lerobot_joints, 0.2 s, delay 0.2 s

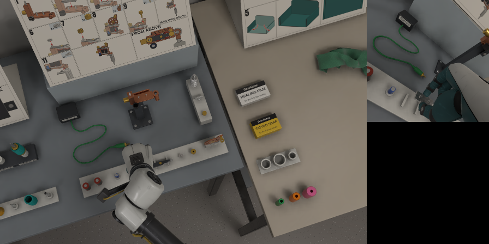R joints 6 6 92 -15 -66 34, 474 -318 56, 0 -1 -100, 86 -52 0, 3, tips 15 34 124, 16 60 125, 6 44 64, -10 41 57, -22 41 51. Torso joints 451. Base. Camera 200 -209 1327, 19 -22 -96, -75 -66 0
{"j1.pos": 6.2, "j2.pos": 5.7, "j3.pos": 91.5, "j4.pos": -14.7, "j5.pos": -66.2, "j6.pos": 34.2, "grip.pos": 3, "thumb_x.pos": 15.3, "thumb_y.pos": 33.9, "thumb_z.pos": 123.7, "index_x.pos": 16.4, "index_y.pos": 60.1, "index_z.pos": 124.8, "middle_x.pos": 6.3, "middle_y.pos": 44.0, "middle_z.pos": 63.6, "ring_x.pos": -9.8, "ring_y.pos": 40.8, "ring_z.pos": 56.8, "little_x.pos": -21.8, "little_y.pos": 41.3, "little_z.pos": 51.1, "t1.pos": 451.1, "forward.pos": 0.0, "left.pos": 0.0, "turn_left.pos": 0.0}

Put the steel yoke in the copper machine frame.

{"j1.pos": 10.0, "j2.pos": 17.8, "j3.pos": 99.1, "j4.pos": -2.0, "j5.pos": -77.2, "j6.pos": 33.5, "grip.pos": 1, "thumb_x.pos": 16.3, "thumb_y.pos": 43.3, "thumb_z.pos": 120.5, "index_x.pos": 17.7, "index_y.pos": 50.7, "index_z.pos": 121.6, "middle_x.pos": 6.3, "middle_y.pos": 45.0, "middle_z.pos": 63.0, "ring_x.pos": -9.8, "ring_y.pos": 42.7, "ring_z.pos": 56.0, "little_x.pos": -21.4, "little_y.pos": 41.3, "little_z.pos": 50.9, "t1.pos": 451.1, "forward.pos": 0.0, "left.pos": 0.0, "turn_left.pos": 0.0}
